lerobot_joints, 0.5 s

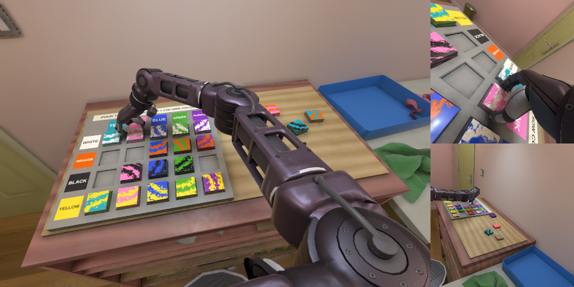R joints 79 20 -81 51 104 -59 -46, 627 -38 920, 0 0 -100, 36 93 0, 47, tips 12 9 105, 20 68 105, 5 68 105, -8 36 47, -18 35 43. Torso joints 660. Base. Head -31 50. Camera 118 -42 1378, 55 -34 -76, -52 -86 0
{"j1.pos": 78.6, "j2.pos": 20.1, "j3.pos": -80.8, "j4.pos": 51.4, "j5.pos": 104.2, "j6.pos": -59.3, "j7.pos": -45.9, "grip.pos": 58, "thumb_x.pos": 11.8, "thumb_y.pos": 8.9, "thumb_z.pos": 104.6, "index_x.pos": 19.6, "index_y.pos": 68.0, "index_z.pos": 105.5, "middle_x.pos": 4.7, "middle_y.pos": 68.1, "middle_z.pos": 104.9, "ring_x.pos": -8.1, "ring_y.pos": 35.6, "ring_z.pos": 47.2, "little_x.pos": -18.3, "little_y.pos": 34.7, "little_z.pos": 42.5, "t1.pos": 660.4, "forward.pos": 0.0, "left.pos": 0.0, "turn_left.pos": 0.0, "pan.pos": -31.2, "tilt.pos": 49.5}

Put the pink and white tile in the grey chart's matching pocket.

{"j1.pos": 79.1, "j2.pos": 20.2, "j3.pos": -80.6, "j4.pos": 51.8, "j5.pos": 104.0, "j6.pos": -59.8, "j7.pos": -45.3, "grip.pos": 78, "thumb_x.pos": 12.7, "thumb_y.pos": 0.5, "thumb_z.pos": 104.6, "index_x.pos": 19.8, "index_y.pos": 76.7, "index_z.pos": 105.4, "middle_x.pos": 4.8, "middle_y.pos": 77.3, "middle_z.pos": 105.0, "ring_x.pos": -8.1, "ring_y.pos": 35.1, "ring_z.pos": 50.2, "little_x.pos": -18.3, "little_y.pos": 34.2, "little_z.pos": 45.0, "t1.pos": 660.4, "forward.pos": 0.0, "left.pos": -0.1, "turn_left.pos": 0.0, "pan.pos": -31.2, "tilt.pos": 49.5}
